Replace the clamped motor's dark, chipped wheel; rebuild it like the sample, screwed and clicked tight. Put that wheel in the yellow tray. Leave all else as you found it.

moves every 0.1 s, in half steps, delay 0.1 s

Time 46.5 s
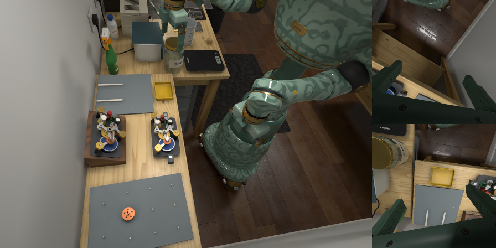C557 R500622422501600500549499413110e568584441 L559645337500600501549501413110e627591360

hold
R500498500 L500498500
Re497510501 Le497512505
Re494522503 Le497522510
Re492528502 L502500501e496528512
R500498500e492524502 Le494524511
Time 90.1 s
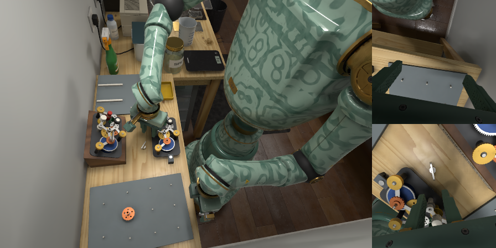C557 R485667351499600500408499538029e495584417 L529663291500600500514500401110e598625305

R527488547500496498500
R517494526
hold
hold
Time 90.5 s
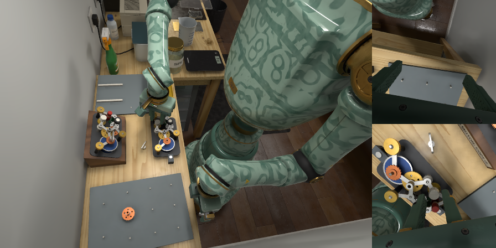C557 R491664361500600499407500536029e492582429 L529663291500600500514500401110e598625306

hold
R500508500
R500514500
R500518500
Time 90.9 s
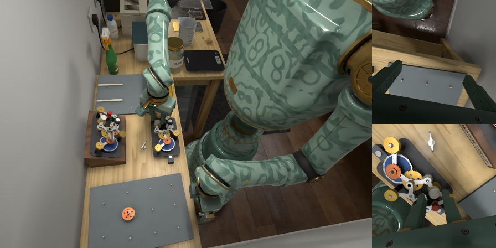C557 R491664361500600500407500536029e493583428 L529663291500600500514500401110e598625306

R500516500
R500512500
R502508500
R502504500
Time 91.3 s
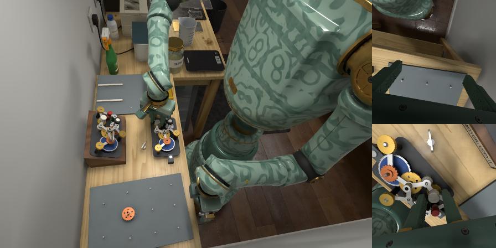C557 R491668361500600500407500536029e494584428 L529663291500600500514500401110e598625306

hold
R500500500
R500500500500500500480
hold
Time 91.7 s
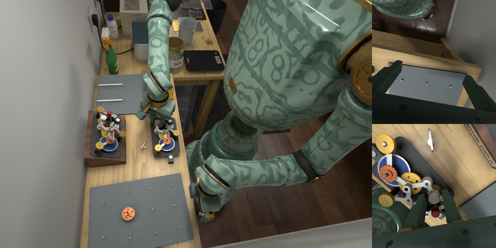C557 R491668361500600500407500536029e494585428 L529663291500600500514500401110e598625306

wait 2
R500496500
R500490500
R500484500
R502478500
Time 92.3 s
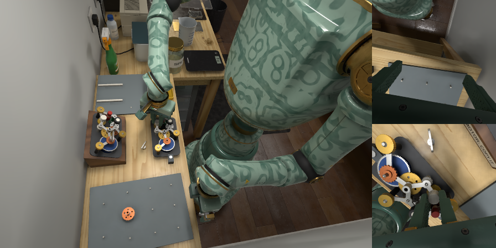C557 R491668361500600500407500536019e494585428 L529663291500600500514500401110e598625306

R502478500
R500474500
R500478502
hold
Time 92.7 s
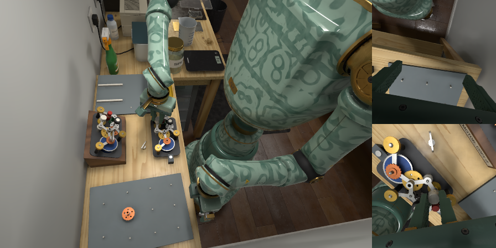C557 R491663361500600500407500536019e492582429 L529663291500600500514500401110e598625306

hold
hold
R494492519500518500500
R485486542500536500500
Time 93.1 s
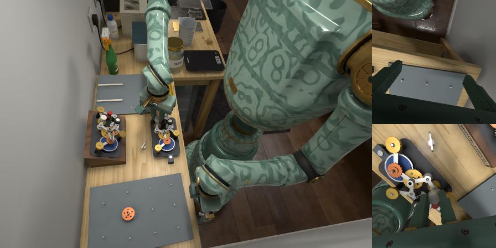C557 R491662361500600500407500536019e492581429 L529663291500600500514500401110e598625306

R476494562500546500500
R474510574500546500500
R475526579500546500500
R476538575500546500500
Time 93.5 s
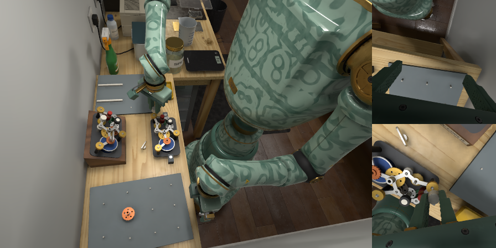C557 R487661373500600500421500562019e491580440 L529663291500600500514500401110e598625306

R481554561500546498500
R484566548500544500500
R490562528500544500500
R495550515500544500500
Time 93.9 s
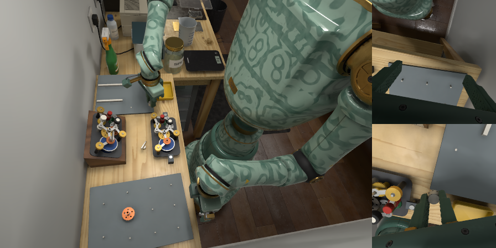C557 R483670385501600500443500582019e495584449 L529663291500600500514500401110e598625306

R499534504500528500500
R502522500
R502512498
R500506500
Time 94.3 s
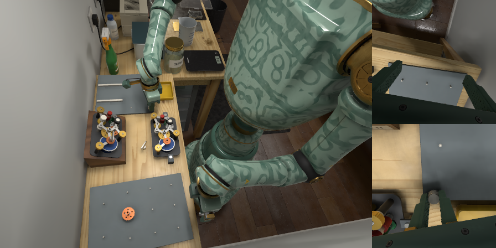C557 R482680388500600500464500593019e498588448 L529663291500600500514500401110e598625306

R500504500
hold
hold
R500500500
hold
